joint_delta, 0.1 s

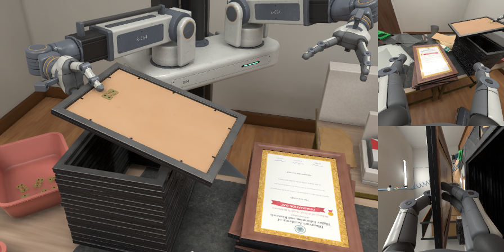R joints 70 94 68 89 -88 94, 451 -552 351, 95 31 -1, -1 -1 -100, 0, tips 0 -9 144, 12 5 145, -12 6 146. L joints 8 103 52 67 -80 23, 599 19 339, 37 -87 -33, -90 -42 9, 126, tips 0 75 145, 12 -74 147, -12 -74 147. Torso joints 567. Camera 1159 -736 730, -72 42 -56, 50 86 -1

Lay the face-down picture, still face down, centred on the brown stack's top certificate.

R432496477499618503500t500529480i500477487m500475486
